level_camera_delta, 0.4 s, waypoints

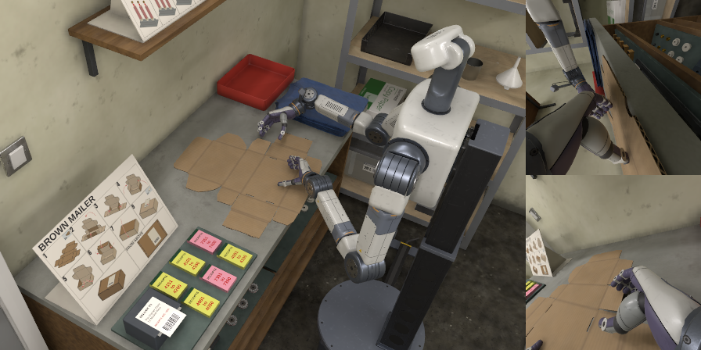R 97 1291 1572, -27 48 -83, -94 3 33, 63, tips 14 7 125, 21 86 125, 4 86 125, -12 87 122, -27 89 109. L 160 1334 1387, -75 54 38, -43 5 -90, 90, tips 12 6 124, 18 -100 125, 4 -99 126, -12 -100 122, -28 -100 105. Base. Camera 1346, 4 69 72, 100 -5 0

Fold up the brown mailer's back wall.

R508505528535499485500t500500500i500500500m500501500r500500500l499499500 L500523499495500497485t524495501i517503501m500500500r500500500l500500500 B500500500
